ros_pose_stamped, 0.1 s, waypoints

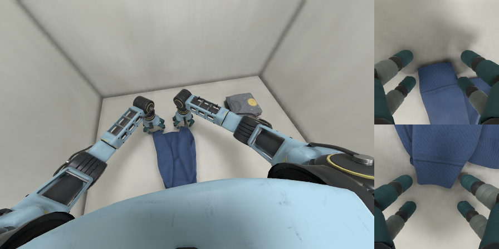R 494 -65 827, -1 1 -100, -1 100 1, 53, tips 18 -35 131, 19 35 131, -19 35 131, -19 -35 131. L 491 102 828, -1 -2 -100, 1 -100 2, 54, tips 19 35 131, 19 -35 131, -19 -35 131, -19 35 131. Base. Camera 120 -13 1479, 49 -10 -87, -19 -98 0
right_pose: {position: {x: 0.4936, y: -0.0654, z: 0.8274}, orientation: {x: 0.005, y: -1.000, z: -0.007, w: 0.003}}
right_gripper: {position: 0.0535}
right_thumb: {thumb_x: 0.0185, thumb_y: -0.0349, thumb_z: 0.1312}
right_index: {index_x: 0.0186, index_y: 0.0348, index_z: 0.1307}
right_middle: {middle_x: -0.0186, middle_y: 0.0346, middle_z: 0.1309}
right_ring: {ring_x: -0.0186, ring_y: -0.0346, ring_z: 0.1312}
left_pose: {position: {x: 0.4912, y: 0.1015, z: 0.8278}, orientation: {x: 1.000, y: 0.003, z: -0.003, w: 0.008}}
left_gripper: {position: 0.0535}
left_thumb: {thumb_x: 0.0187, thumb_y: 0.0352, thumb_z: 0.1312}
left_index: {index_x: 0.0186, index_y: -0.0345, index_z: 0.1310}
left_middle: {middle_x: -0.0186, middle_y: -0.0346, middle_z: 0.1312}
left_ring: {ring_x: -0.0186, ring_y: 0.0350, ring_z: 0.1312}
base: {forward: 0.0000, left: 0.0000, turn_left: 0.000}

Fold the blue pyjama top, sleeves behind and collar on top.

right_pose: {position: {x: 0.4944, y: -0.0648, z: 0.8156}, orientation: {x: 0.004, y: -1.000, z: -0.007, w: 0.001}}
right_thumb: {thumb_x: 0.0185, thumb_y: -0.0351, thumb_z: 0.1312}
right_index: {index_x: 0.0186, index_y: 0.0350, index_z: 0.1308}
right_middle: {middle_x: -0.0186, middle_y: 0.0348, middle_z: 0.1310}
right_ring: {ring_x: -0.0186, ring_y: -0.0348, ring_z: 0.1313}
left_pose: {position: {x: 0.4922, y: 0.1009, z: 0.8157}, orientation: {x: 1.000, y: 0.003, z: -0.002, w: 0.009}}
left_thumb: {thumb_x: 0.0187, thumb_y: 0.0353, thumb_z: 0.1312}
left_index: {index_x: 0.0186, index_y: -0.0348, index_z: 0.1310}
left_middle: {middle_x: -0.0186, middle_y: -0.0349, middle_z: 0.1312}
left_ring: {ring_x: -0.0186, ring_y: 0.0353, ring_z: 0.1312}
base: {forward: 0.0006, left: -0.0005, turn_left: -0.001}
